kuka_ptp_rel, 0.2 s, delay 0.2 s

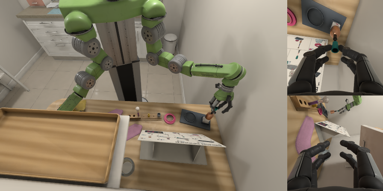R joints 55 -23 88 8 142 -155 -37, 417 -289 973, 45 89 -9, 16 2 99, 25, tips 18 -21 146, 18 21 147, -18 21 147, -18 -21 146. L joints 33 9 75 31 60 -131 -87, 562 441 1013, 27 -8 -96, 28 96 0, 13, tips 18 14 147, 18 -15 147, -18 -25 147, -18 25 146. Torso joints 721. Base. Camera 795 -89 1706, -57 16 -81, 31 95 -3

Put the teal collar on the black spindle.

R: PTP_REL {A1 -0.01, A2 0.04, A3 -0.05, A4 0.00, A5 -0.02, A6 0.02, A7 -0.01}
R: GRIP(25.4)
L: PTP_REL {A1 0.03, A2 -0.14, A3 -0.46, A4 0.28, A5 -0.35, A6 0.51, A7 -0.44}
L: GRIP(0.3)
